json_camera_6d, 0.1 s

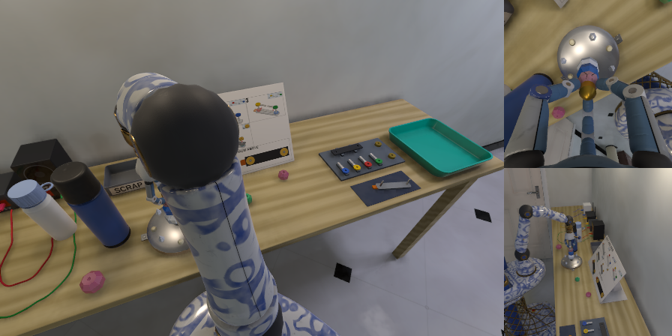R -236 69 672, 0 70 71, 69 51 -50, 29, tips 0 -22 146, 19 11 146, -19 11 146. Base. Camera 1563, 0 -71 -70
{"arm": {"position": [-0.236, 0.069, 0.672], "rotation": [0.719, -0.494, 0.489, 0.695, 0.514, -0.504], "gripper": 0.029, "thumb": [0.000, -0.022, 0.146], "index": [0.019, 0.011, 0.146], "middle": [-0.019, 0.011, 0.146]}, "base": [0.000, 0.000, 0.000]}

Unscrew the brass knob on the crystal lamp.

{"arm": {"position": [-0.236, 0.069, 0.672], "rotation": [0.669, -0.528, 0.523, 0.743, 0.478, -0.468], "gripper": 0.021, "thumb": [0.000, -0.017, 0.146], "index": [0.015, 0.009, 0.146], "middle": [-0.015, 0.009, 0.146]}, "base": [0.000, 0.000, 0.000]}
